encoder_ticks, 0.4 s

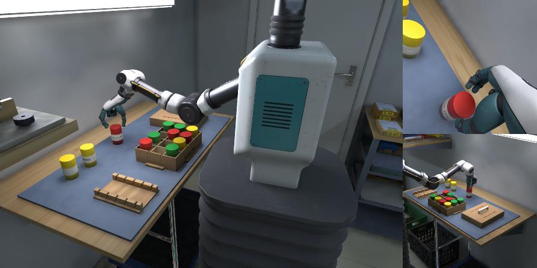R joints 48 14 61 28 -77 -28, 652 -311 100, -1 1 -100, 93 38 0, 57, tips 15 10 125, 24 82 125, 6 82 126, -10 40 66, -22 40 59. Torso joints 446. Base. Camera -1 590 603, 24 -85 -46, -96 -28 1
2593,2207,2747,2362,1168,1730,57,15,10,125,24,82,125,6,82,126,-10,40,66,-22,40,59,446,0,0,2048

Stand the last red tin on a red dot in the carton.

2587,2205,2724,2363,1196,1718,44,15,16,125,24,74,126,6,73,126,-10,40,66,-21,39,58,446,0,0,2048
